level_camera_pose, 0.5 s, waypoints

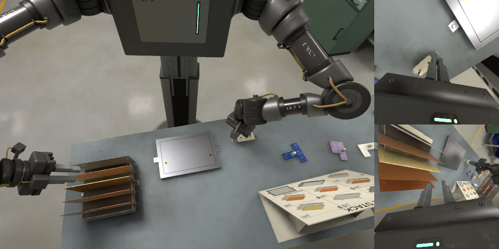R -343 613 186, 59 78 21, 52 -56 64, 26. L 222 826 433, 0 100 0, -71 0 70, 5. Base. Camera 1717, 0 86 51, 100 0 0
R414653297559578521552444564026 L556706358500600500429500570005 B500500500

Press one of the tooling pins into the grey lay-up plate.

R414654296559578521581443488026 L525705347501600500429501570000
